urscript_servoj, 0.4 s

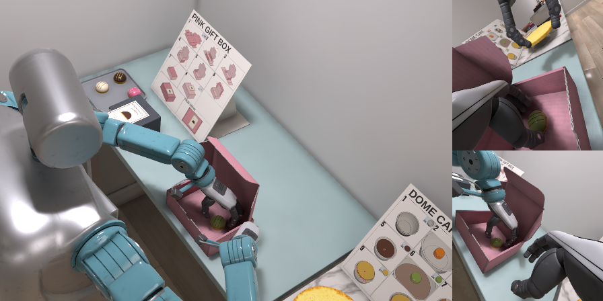R joints 22 75 -30 136 48 -51 49, 410 -244 116, 3 22 -97, 97 24 8, 50, tips 15 14 124, 21 79 125, 4 79 125. L joints 60 4 -70 81 43 -59 10, 485 -114 31, 1 -2 -100, -53 85 -2, 52, tips 15 -13 124, 22 -80 125, 4 -80 125. Torso joints 290. Base. Camera -227 -692 1319, 51 43 -74, 73 -67 11
servoj([0.3755, 1.3151, -0.5231, 2.3816, 0.8305, -0.8911, 0.8618]) # right
rq_move(123) # right
set_thumb([0.015, 0.014, 0.124]) # right
set_index([0.021, 0.079, 0.125]) # right
set_middle([0.004, 0.079, 0.125]) # right
servoj([1.0389, 0.0698, -1.2235, 1.4122, 0.7462, -1.0384, 0.1827]) # left
rq_move(116) # left
set_thumb([0.015, -0.013, 0.124]) # left
set_index([0.022, -0.080, 0.125]) # left
set_middle([0.004, -0.080, 0.125]) # left
set_torso([0.290])
set_base([0.000, 0.000, 0.0000])

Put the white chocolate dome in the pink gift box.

servoj([0.3751, 1.3091, -0.5264, 2.3784, 0.8262, -0.8931, 0.8598]) # right
set_thumb([0.016, 0.014, 0.124]) # right
set_middle([0.004, 0.079, 0.126]) # right
servoj([1.0972, 0.1606, -1.1944, 1.6864, 0.7778, -1.2166, 0.3134]) # left
set_torso([0.292])
set_base([0.000, 0.000, -0.0004])
